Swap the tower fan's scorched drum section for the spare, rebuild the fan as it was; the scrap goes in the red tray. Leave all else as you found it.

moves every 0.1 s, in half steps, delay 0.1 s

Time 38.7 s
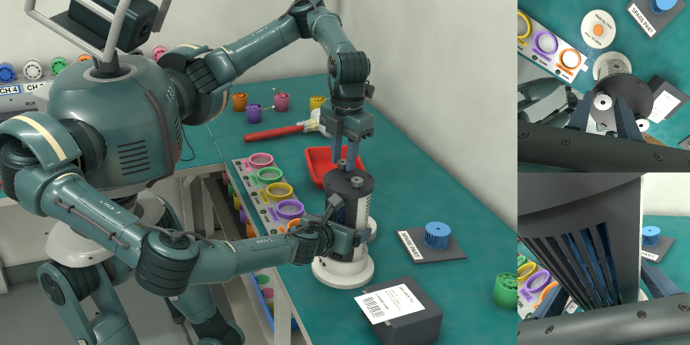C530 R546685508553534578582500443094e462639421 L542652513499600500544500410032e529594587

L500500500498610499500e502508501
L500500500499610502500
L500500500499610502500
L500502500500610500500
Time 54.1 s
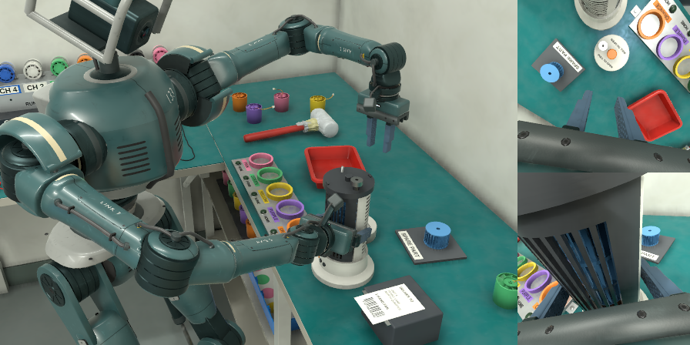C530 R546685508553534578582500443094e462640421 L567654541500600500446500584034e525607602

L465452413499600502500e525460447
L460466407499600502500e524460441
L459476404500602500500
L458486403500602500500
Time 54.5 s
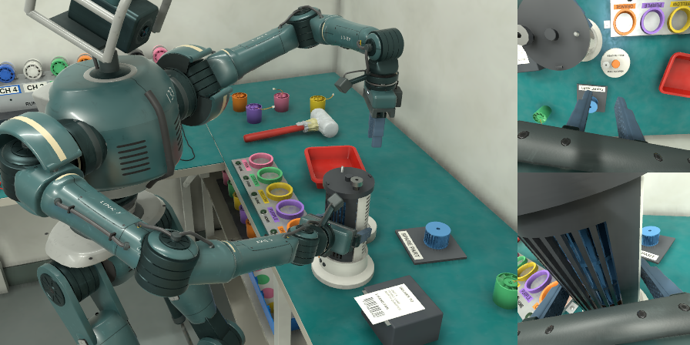C530 R546685508553534578582500443094e462639421 L559644522500600500519500598034e530599589

L459492401499594502500
L459500404499578502500
L464508419498556499500e514488434
L475516444498530499500e508494457
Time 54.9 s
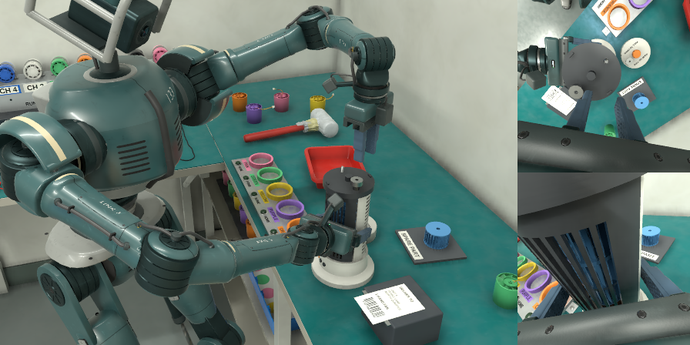C530 R546685508553534578582500443094e462639421 L549643501500600501574500567034e535596573

L487514469e504498476
hold
L498502499500500500500
hold
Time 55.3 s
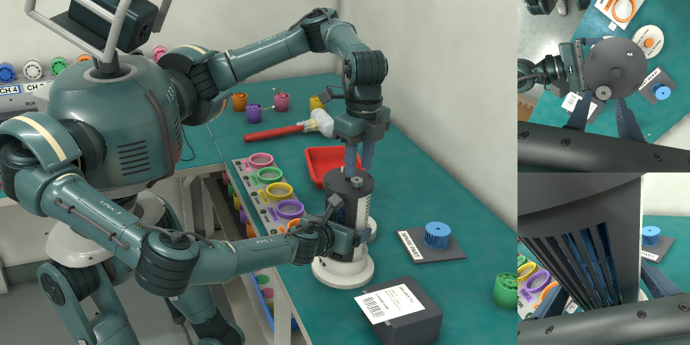C530 R546685508553534578582500443094e462639421 L547646495500600500580500560034e535596570

hold
L502502501
L502514501
L500528500
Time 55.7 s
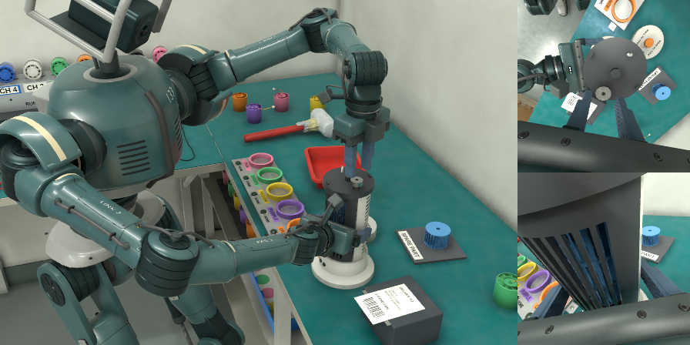C530 R546685508553534578582500443094e462639421 L547647495500600500580500560034e535597570

L500532500
L500528500
L500516500
hold
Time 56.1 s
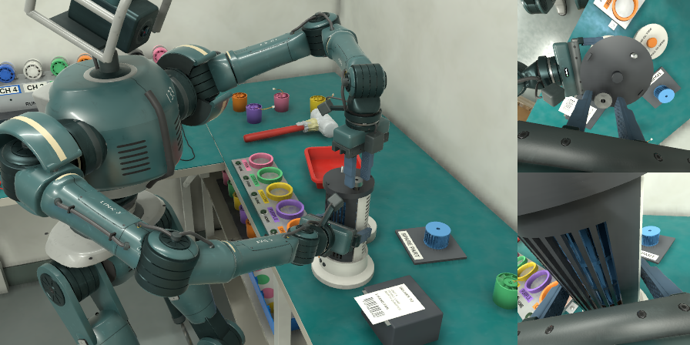C530 R546685508553534578582500443094e462639421 L547652495500600500580500560034e536599570

hold
L500500500500500500481
hold
hold
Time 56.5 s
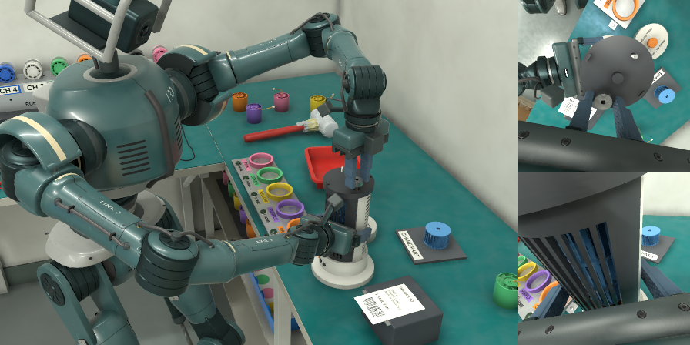C530 R546685508553534578582500443094e462639421 L547652495500600500580500560023e536599570

hold
L502500501500492500500
L502500501500456500492
L502500501500418500500e496488499
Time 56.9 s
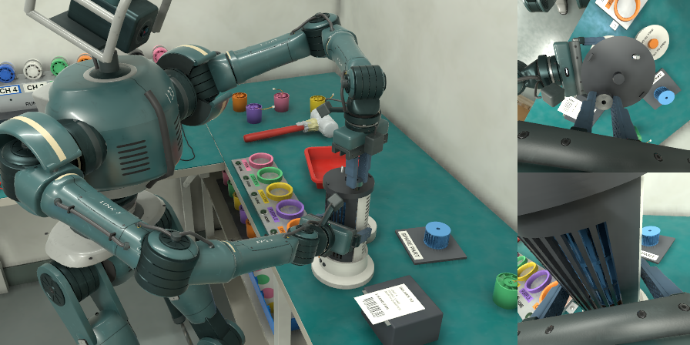C530 R546685508553534578582500443094e462640421 L547652495500600500571500571023e536599570

L502500501500400500500
L500500500498394499500
L500500500499394497500e496486499
L500500500501396498500
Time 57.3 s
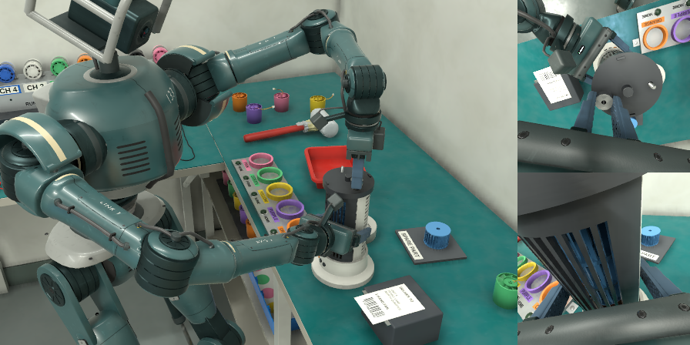C530 R546685508553534578582500443093e462639421 L547652495500600500502500600023e535596570

R500500500498500499507 L500500500500396500500
L500500500500396500500e495484497
L500500500501394498500
L501500498499394497500
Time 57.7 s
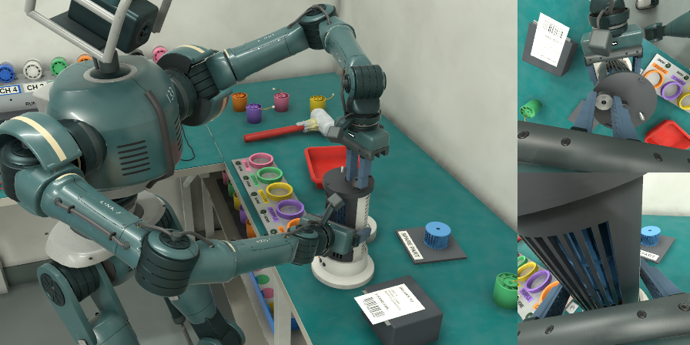C530 R546685508553534577582500443092e462639421 L547652496500600500430500572023e534593570

L501500498499398497500
L501500498498396499500e492482497
L501500498498396499500
L501500498499394497500
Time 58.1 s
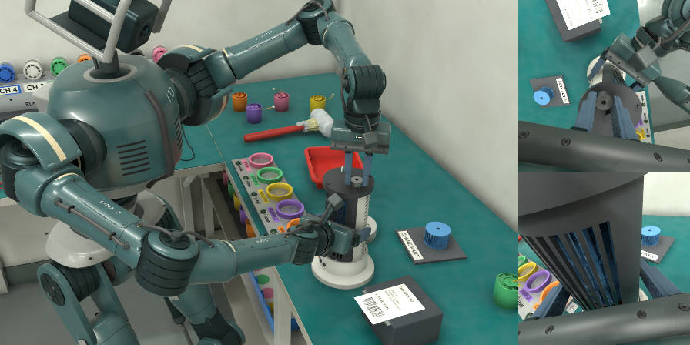C530 R546685508553534577582500443092e462639421 L546652496500600501400500503023e533590569

R500500500500500500507 L501500498499394497500
L501500498499396497500e492478494
L503498499499398497500
L503498499499396497500
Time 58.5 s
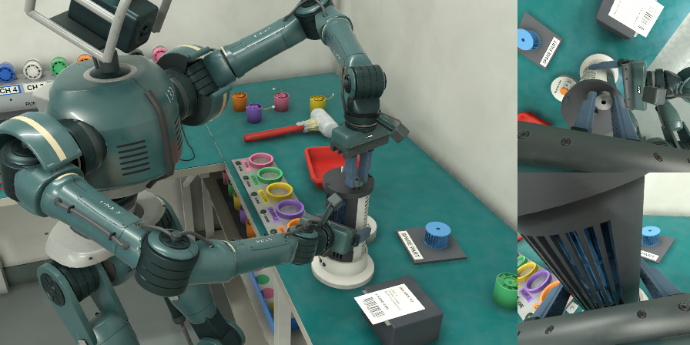C530 R546685508553534577582500443092e462639421 L546652496500600500427500431023e531586569

L503498499501396498500e498496496
L503498499501394498500
L503498499501396498500
R501500498498498499507 L503500499502396497500e501502498
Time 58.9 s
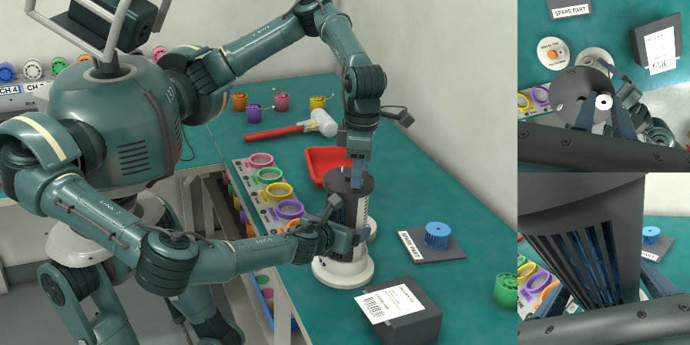C530 R546685508553534577582500443091e462639421 L546652495499600500497500400023e531585568

L503498499502394497500
L503498499501396498500e501500498
R501500498500500500500 L503498499501396498500
L502498501501396498500
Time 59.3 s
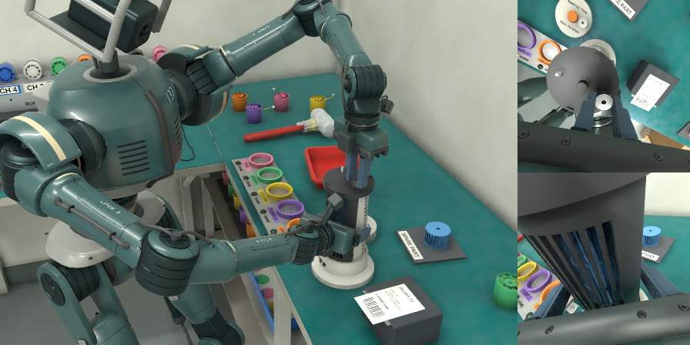C530 R546685508553534578583500444091e462639421 L546652495500600500569500427023e531585568

L502498501501396498500
L502498501501404498500
L502498501501438498500
hold
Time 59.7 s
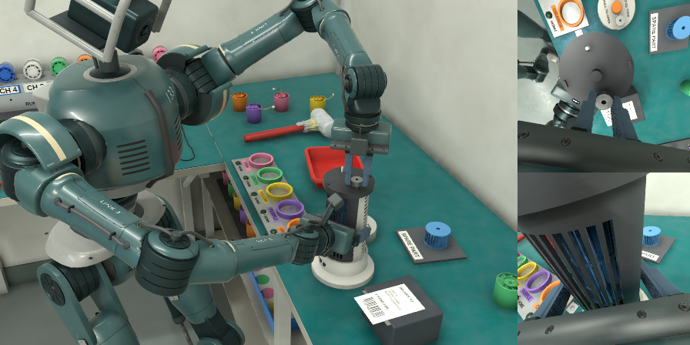C530 R546685508553534578583501444091e462639421 L546652495500600500599500484023e529582567

hold
hold
L502498501500546500510
L502500501500592500509
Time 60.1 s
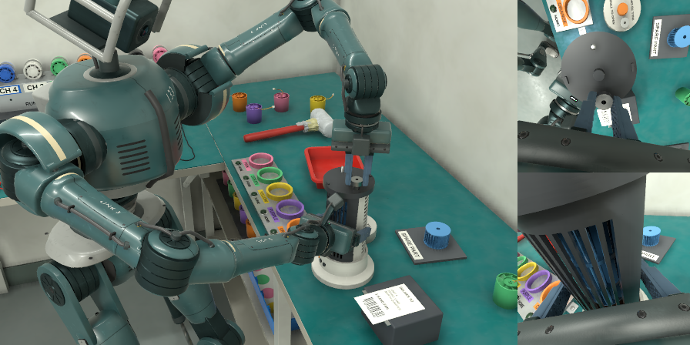C530 R546685508553534578583501444091e462639421 L547652495500600500596500472027e530583568

L500500500500610500500
L500500500501612498500
L500502500502610501500
L500502500502608501500
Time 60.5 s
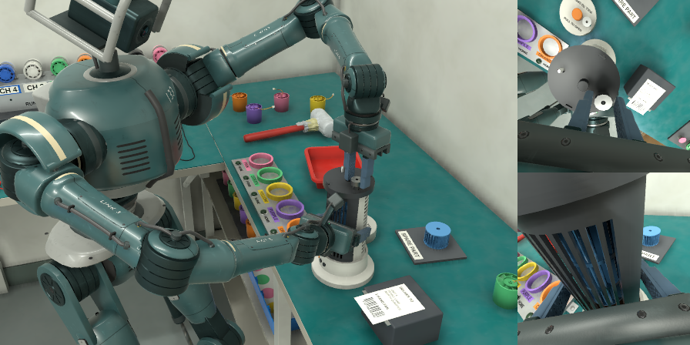C530 R546685508553534578583501444091e462639421 L547652495500600501545501411032e532588569

L500500500500612500500e505514503
L500500500500612500500
L500500500500610500500
L500500500502610501500
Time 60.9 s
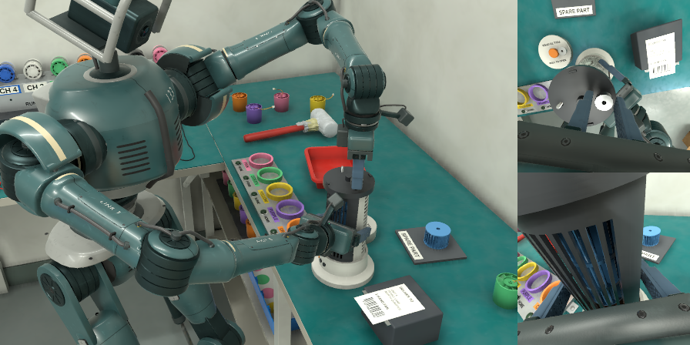C530 R546685508553534578583501444091e462639421 L547652495501600501464501407032e533592570

L500500500502610501500e504512501
L501500498499610502500
L501500498499612502500
L500502500502610501500e504510501
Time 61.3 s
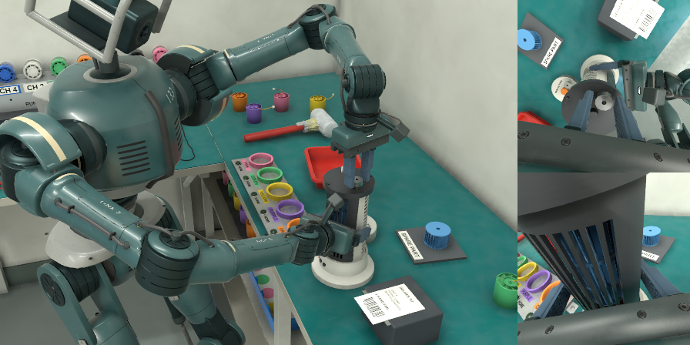C530 R546685508553534578583501444091e462639421 L547652495501600500407501464032e535595570

L500502500502608501500
L500500500500610500500
L502500501499610502500
L500500500502610501500e503512502
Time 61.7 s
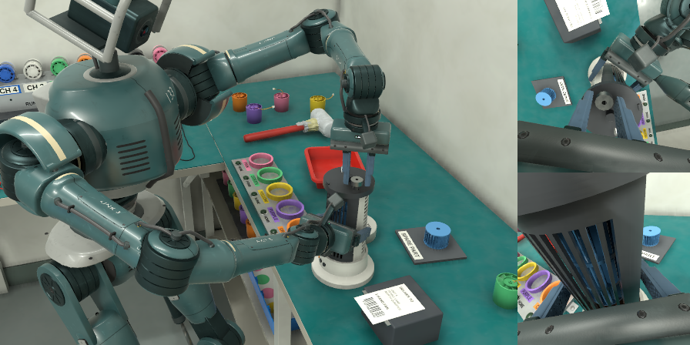C530 R546685508553534578583501444091e462639421 L547652496501600500410501544032e536598571

L501500498502610501500
L498500499502612501500e502506501
L500500500499610502500
L500500500499610502500
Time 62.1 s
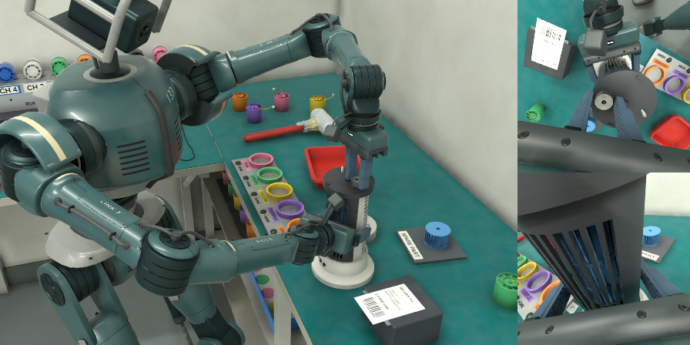C530 R546685508553534578583501444091e462639421 L547652495501600500472500596032e536600571

L500502500502612501500
L500502500502610501500e502506497
L501500498502610501500
L501500498500610500500
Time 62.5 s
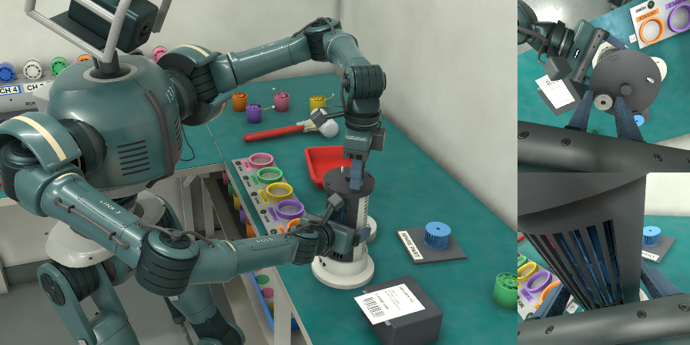C530 R546685508553534578583501444091e462639421 L547652495500600500552500586032e537602570

L500500500499612502500
L500500500502596501489e501504498
L500500500500518500500
L500500500500436500500
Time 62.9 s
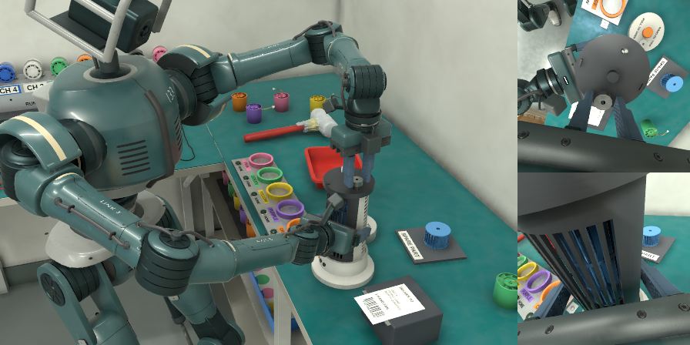C530 R546685508553534578583501444091e462639421 L546652495500600500589500546024e537603570

L502500501500396500500
L502500501501390498500e496486502
R500502500498500499507 L502500501499390497500
L503500499499388497500
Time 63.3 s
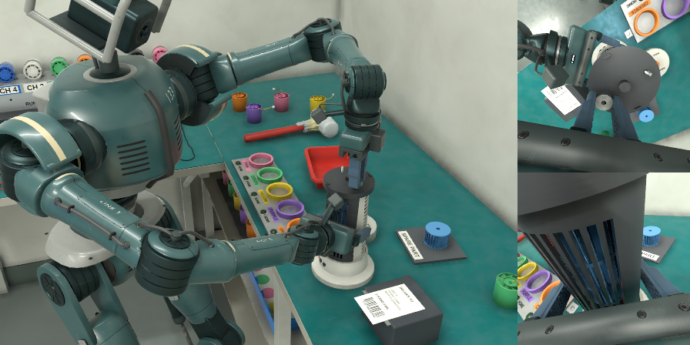C530 R546685508553534578582501443091e462639421 L546652495500600500530500596023e537601571

L503500499500388500500
L503500499500388500500e496484499
L502500501499390497500
L502500501499390497500
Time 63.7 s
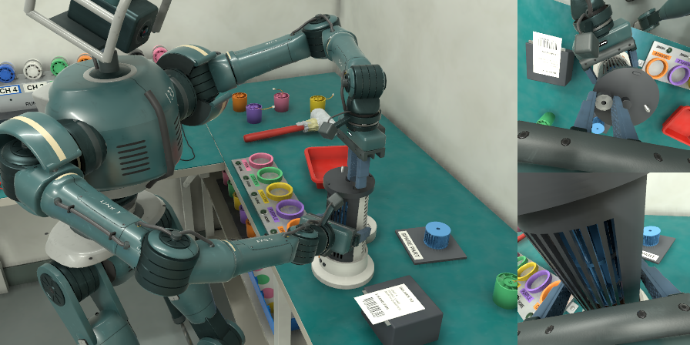C530 R546685508553534578582501443091e462639421 L546652495501600500449500586023e536599571

L502500501500388500500
L503500499500388500500e495484497
L503500499501390498500
L503500499501390498500
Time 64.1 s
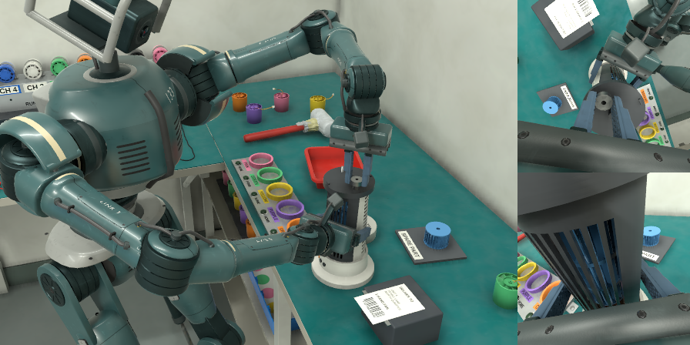C530 R546685508553534578582500443091e462639421 L546652495500600500402500520023e535596570

L502500501499390497500
L502500501499388497500e494482498
L502500501501390498500
L503500499501388498500
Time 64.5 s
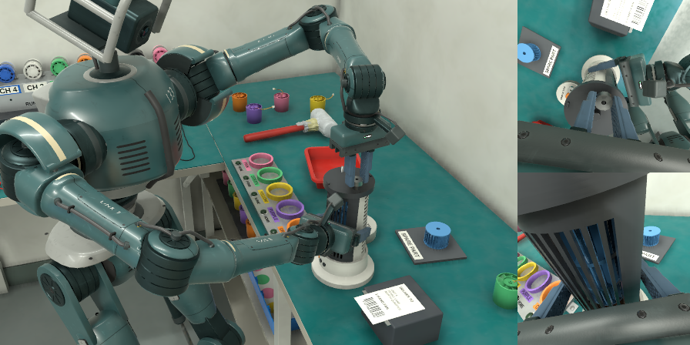C530 R546685508553534578582500443091e462639421 L546652495500600501419501441023e534594570

L503500499499390497500
L502500501499390497500e493482495
L502500501501390498500
L502500501500390500500
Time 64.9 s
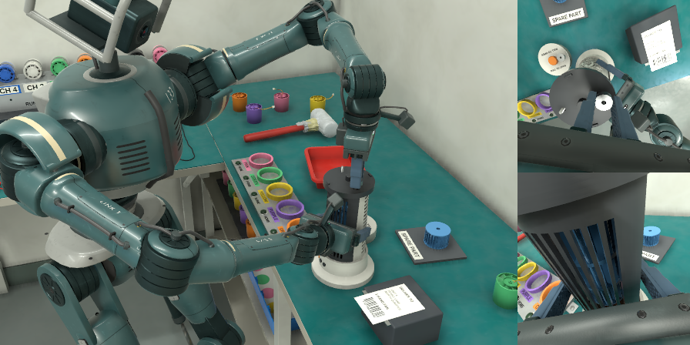C530 R546685508553534578582500443091e462639421 L546652495500600501489501401023e533590569

L502500501498390499500e492482497
L503500499501392498500
L501500498501390498500
L500498500501388498500
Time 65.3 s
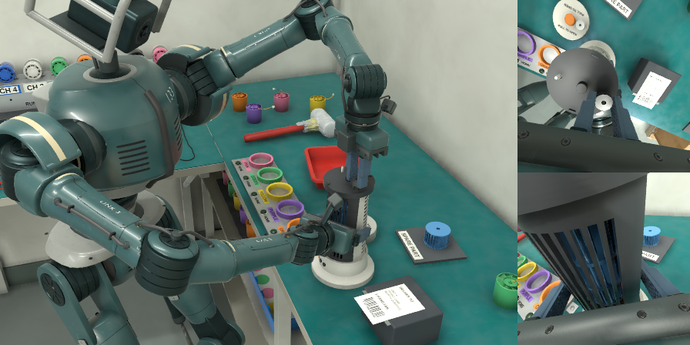C530 R546685508553534578582500443091e462639421 L546652495500600501565501424023e532587569

L500498500500388500500e489476495
L500498500498398499500
L501498498501436498500
hold
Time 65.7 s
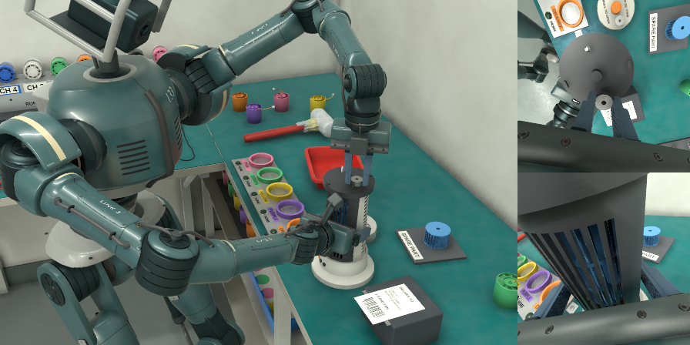C530 R546685508553534578582500443091e462639421 L546652495500600501599500483023e530583568

L500500500500496500500
hold
hold
hold
L500500500500546500509
